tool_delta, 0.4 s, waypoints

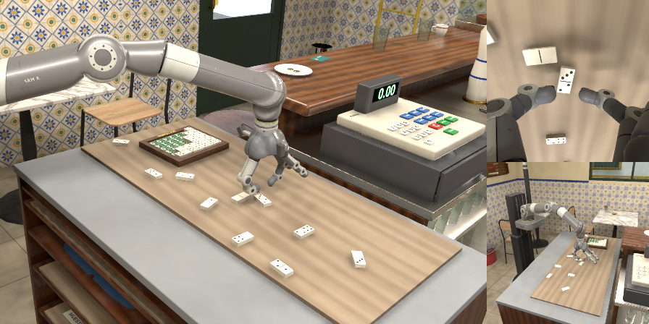R 103 679 1245, 6 100 4, 76 -7 64, 31, tips 0 -29 158, 30 125 157, 0 26 161, -30 124 157. Base. Camera 738, 3 44 90, 100 -7 0

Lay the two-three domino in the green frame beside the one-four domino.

R500499523500499515499t500500500i500501500m500500500r500500500 B500500500
